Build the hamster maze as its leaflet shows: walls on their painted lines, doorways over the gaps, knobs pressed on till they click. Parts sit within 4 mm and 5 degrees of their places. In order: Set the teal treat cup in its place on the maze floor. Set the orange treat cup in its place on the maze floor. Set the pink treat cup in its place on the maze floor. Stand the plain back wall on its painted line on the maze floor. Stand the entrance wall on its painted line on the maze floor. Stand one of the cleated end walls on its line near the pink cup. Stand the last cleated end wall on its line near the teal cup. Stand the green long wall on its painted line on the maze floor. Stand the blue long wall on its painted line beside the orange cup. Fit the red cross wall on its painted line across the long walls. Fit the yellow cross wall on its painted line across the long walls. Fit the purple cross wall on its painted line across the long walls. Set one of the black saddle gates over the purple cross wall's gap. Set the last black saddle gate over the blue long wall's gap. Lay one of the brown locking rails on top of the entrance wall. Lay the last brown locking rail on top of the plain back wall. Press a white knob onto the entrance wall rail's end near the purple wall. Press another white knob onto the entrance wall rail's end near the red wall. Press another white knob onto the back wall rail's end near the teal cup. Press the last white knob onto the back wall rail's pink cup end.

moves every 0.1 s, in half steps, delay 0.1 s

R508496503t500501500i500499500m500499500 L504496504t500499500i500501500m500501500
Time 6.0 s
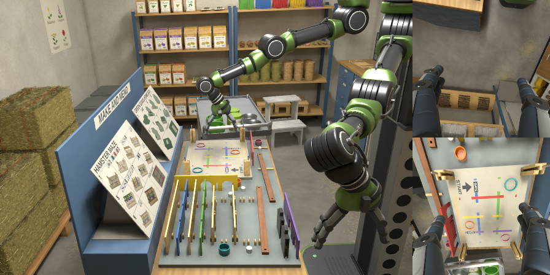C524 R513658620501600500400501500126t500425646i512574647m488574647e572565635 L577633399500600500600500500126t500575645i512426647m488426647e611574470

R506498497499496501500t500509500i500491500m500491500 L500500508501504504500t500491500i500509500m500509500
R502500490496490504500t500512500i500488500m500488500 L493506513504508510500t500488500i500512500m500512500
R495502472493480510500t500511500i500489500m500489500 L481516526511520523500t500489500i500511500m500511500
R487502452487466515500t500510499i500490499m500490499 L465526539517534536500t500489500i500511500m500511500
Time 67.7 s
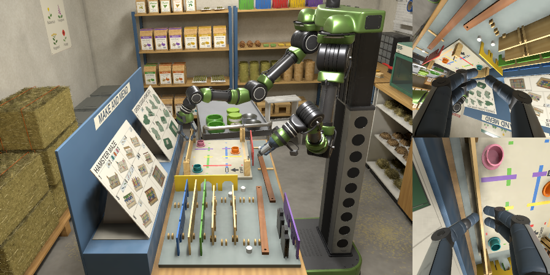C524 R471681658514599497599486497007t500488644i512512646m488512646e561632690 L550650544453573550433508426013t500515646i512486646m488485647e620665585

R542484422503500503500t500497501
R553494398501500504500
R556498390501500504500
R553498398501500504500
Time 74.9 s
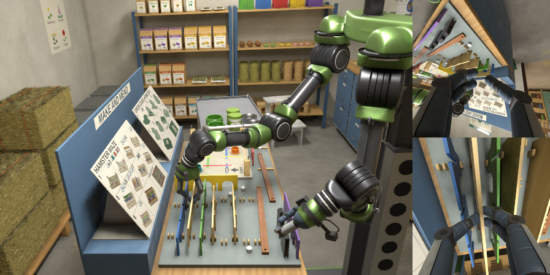C524 R481681518510600499599490497000t500492644i512508646m488508646e565633565 L547650432453573550433508426013t500515646i512486646m488485647e616665474

R546394555
R567410577
R584434594
R589462600
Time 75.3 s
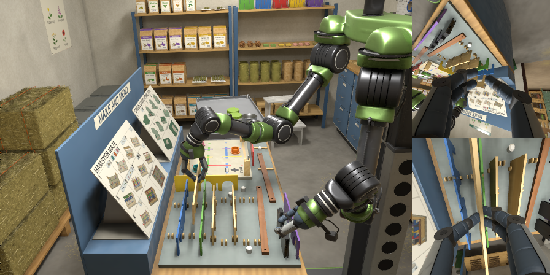C524 R489662528509600499600491497000t500492644i512508646m488508646e570641571 L547650432453573550433508426013t500515646i512486646m488485647e616665474

R584482594
R567494577
R548500557i500472483
R529500533
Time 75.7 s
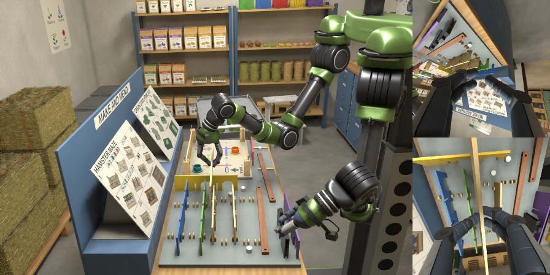C524 R502658544509600499600491497000t500492644i512508646m488508646e578650579 L547650432453573550433508426013t500515646i512486646m488485647e616665474

R515500516
hold
hold
hold
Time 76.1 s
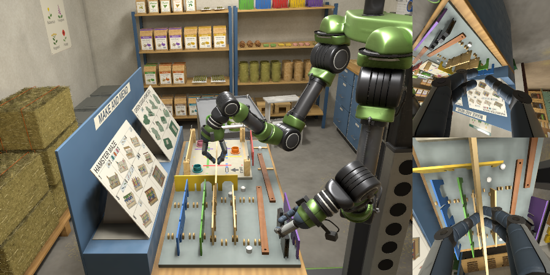C524 R505659547510600499599490497000t500492644i512508646m488508646e579651580 L547650432453573550433508426013t500515646i512486646m488485647e616665474

hold
B498496500
B495488500
B491478500
B488469500
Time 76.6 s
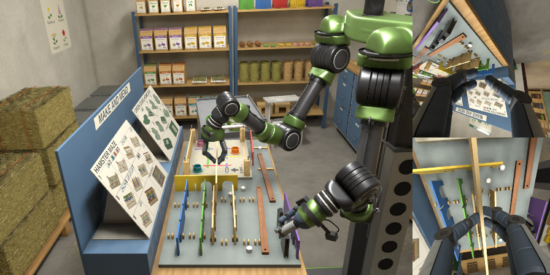C524 R505659548510599500599490497000t500492644i512508646m488508646e580651582 L547651433453573550433508426013t500515646i512486646m488485647e617665476

B485461500
B482454500
B479449500
Rt500531479m500472483 B478444500
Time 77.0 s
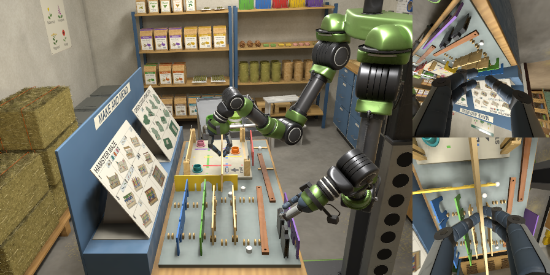C524 R513659568510599499599490497000t500492644i512508646m488508646e589651604 L555650453453573550433508426013t500515646i512486646m488485647e626665498

B476440500
R501498501 B475437500
B474435500
B475435500
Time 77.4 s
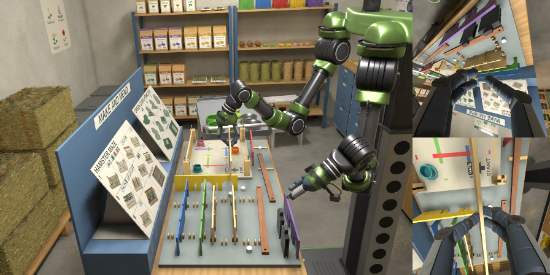C524 R522659590510599499599490497000t500492644i512508646m488508646e596651623 L564650476453573550433508426013t500515646i512486646m488485647e633665518

B475436500
B476439500
B477442500
B479447500
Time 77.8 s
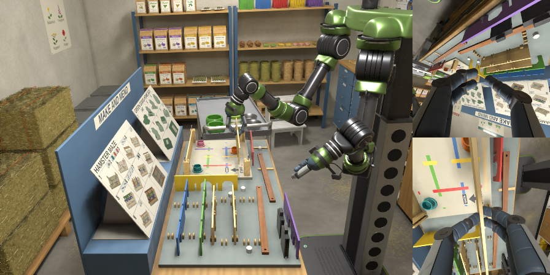C524 R532659618510599499599490497000t500492644i512508646m488508646e607651651 L574650504453573550433508426013t500515646i512486646m488485647e644665545

B481453500
B484461500
B488468500
B491477500
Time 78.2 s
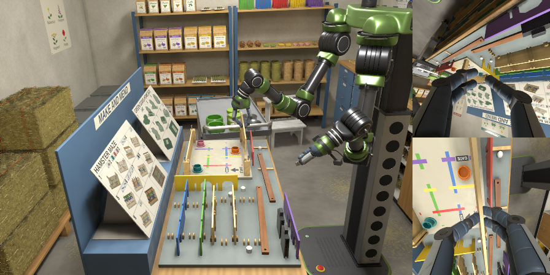C524 R541658639510600499599490497000t500492644i512508646m488508646e615651671 L583650525453573549433507426013t500515646i512486646m488485647e652665566

B494485500
hold
hold
hold
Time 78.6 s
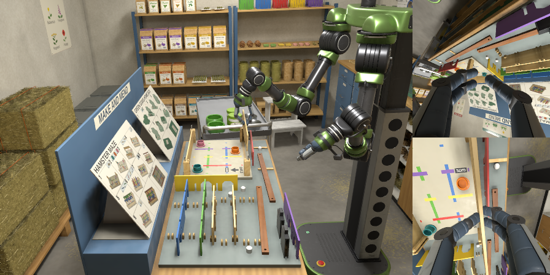C524 R543659646510599499599490497000t500492644i512508646m488508646e617651679 L585650532453573549433507426013t500515646i512486646m488485647e655665573

hold
hold
Rt500531480i500471482
hold
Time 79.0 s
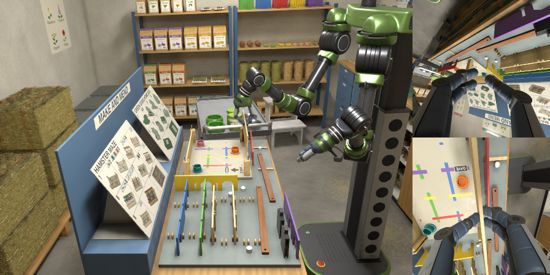C524 R543659645510599499599490497000t500492644i512508646m488508646e617651678 L585650530453573550433508426013t500515646i512486646m488485647e655665573

hold
hold
hold
hold
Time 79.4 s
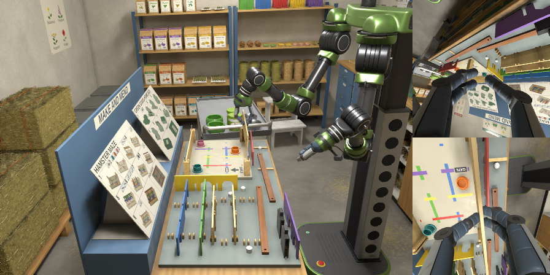C524 R543659645510599499599490497000t500492644i512508646m488508646e617651679 L585650531453573550433508426013t500515646i512486646m488485647e655665573

hold
R503494509
R501494513
R501500513
